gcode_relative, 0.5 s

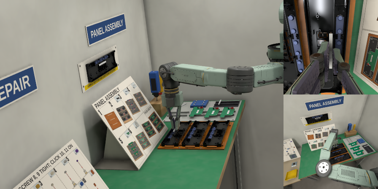R 667 206 46, 0 0 -100, 99 13 0, 6. Base. Camera -59 1842 694, 45 -85 -27, -89 -44 -13

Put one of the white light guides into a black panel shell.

G91 G1 X0.2 Y-1.0 Z-17.2 A0.4 B-0.3 C0.0 S6.5
